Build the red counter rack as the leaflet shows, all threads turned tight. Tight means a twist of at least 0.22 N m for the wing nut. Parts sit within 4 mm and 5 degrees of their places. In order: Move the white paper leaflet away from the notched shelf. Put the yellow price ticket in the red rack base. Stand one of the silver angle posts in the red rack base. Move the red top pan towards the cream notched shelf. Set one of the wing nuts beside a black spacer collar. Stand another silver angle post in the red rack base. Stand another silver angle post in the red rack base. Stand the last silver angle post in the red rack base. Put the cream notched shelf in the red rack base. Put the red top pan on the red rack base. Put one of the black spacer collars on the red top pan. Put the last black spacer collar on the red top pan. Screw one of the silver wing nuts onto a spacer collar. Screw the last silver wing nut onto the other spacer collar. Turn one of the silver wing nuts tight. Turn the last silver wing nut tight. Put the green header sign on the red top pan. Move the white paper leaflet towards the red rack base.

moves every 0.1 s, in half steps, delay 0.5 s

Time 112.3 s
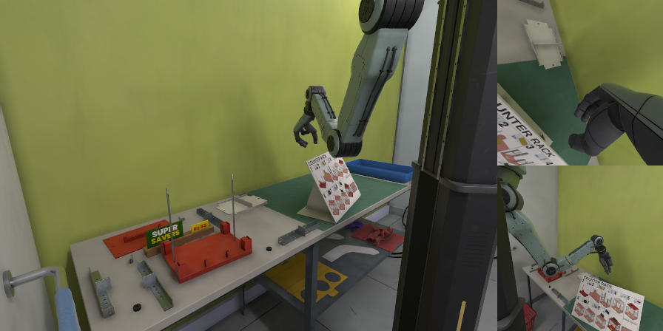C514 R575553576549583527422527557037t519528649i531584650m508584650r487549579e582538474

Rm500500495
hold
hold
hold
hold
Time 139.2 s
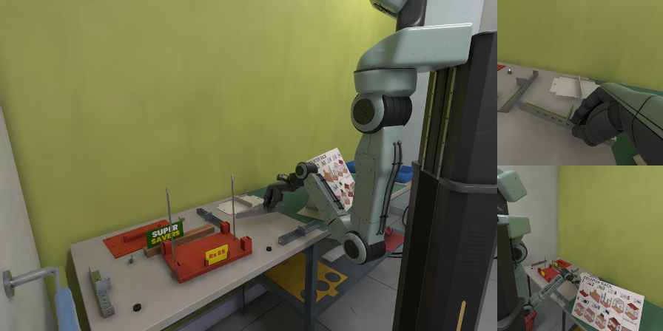C514 R519619522462592495466492594000t520546648i531563650m509563650r487552567e587611430

R501522502
R502528499
R502528499
R500522500
R500512500m498492496
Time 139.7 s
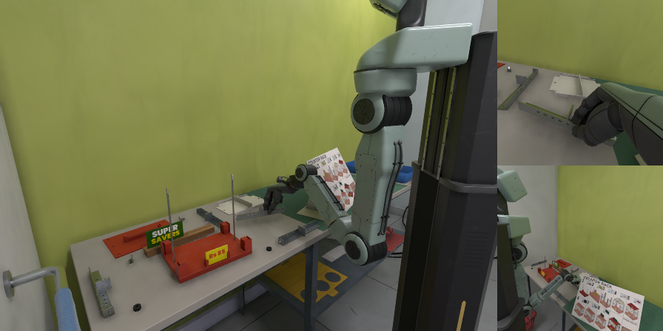C514 R519620522462593495467491594000t520546648i531563650m509563650r487552567e587611429

R500506500
hold
hold
R500504500t502511497i499495499m500495498
Rt501503500i500499500m500499500
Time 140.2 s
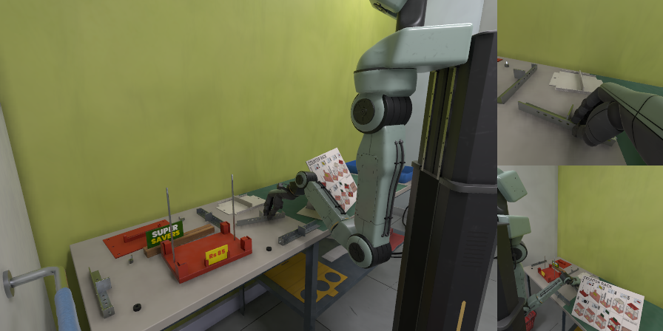C514 R519627522462592495467491594000t520546648i531563650m509563650r487552567e589611426

Rt500499500i500501500m500501500
hold
R500502500i500501499m500501500
R500496500t500499499i500501499m500502500
R503482501t500497500i500504500m500505501
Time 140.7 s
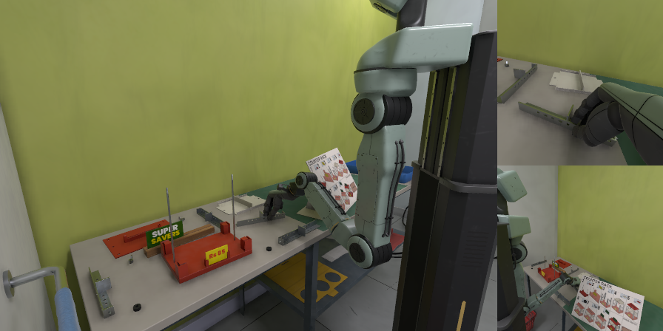C514 R519627522462592496467491594000t519545648i531563650m508563649r487552567e589611425

R504466502t500492500i500510500m500510500r500498504
R499450517499500503500t500491500i500511500m500511500r500499506
R491442531498498504500t500494500i500508500r500499506
R481458542496496505500t500499500i500504501r500499507
R477482542497496507500m501501500r500499506
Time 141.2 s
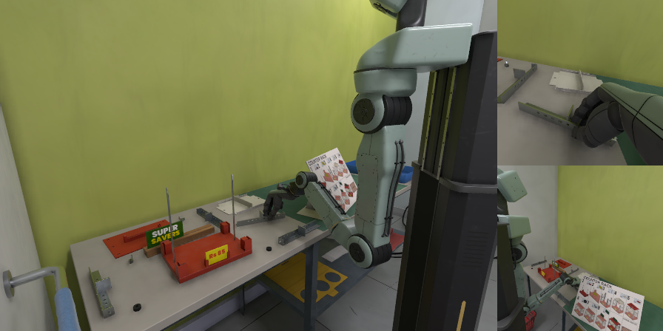C514 R519627522462592495467491594002t519543648i531565649m507565649r487552567e589611425

R481508523r500498505
R491522505499500503500
R498518497
R501508497
R500502500
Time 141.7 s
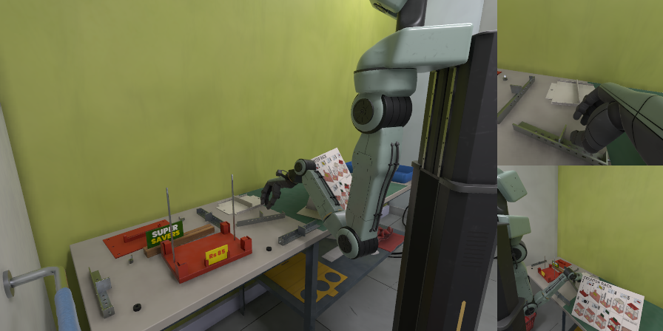C514 R517615529459591493466492594022t519535648i531577650m508576650r487550576e584611436

hold
hold
R497512499
R497524499501500497500
R494528499
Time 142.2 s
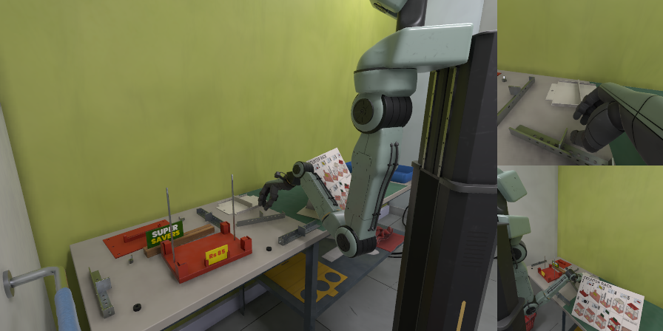C514 R515618531457590492466492594022t519536648i531577650m508576650r487548579e583611438

R494526499
R499520494
R501512490
R506506482
R510502478
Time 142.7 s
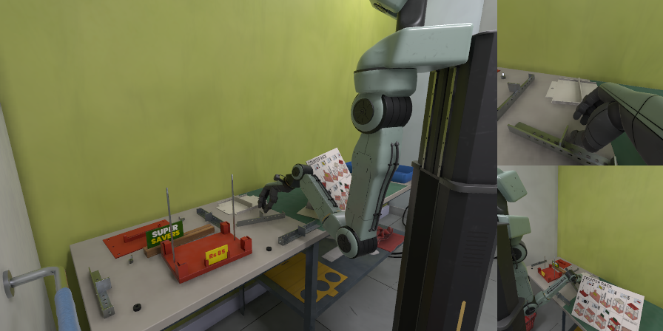C514 R514622530458591493466492593022t519536648i531577650m508576650r487548579e584611437

R510500475
R509500473
R510500475
R510502478
R509502485
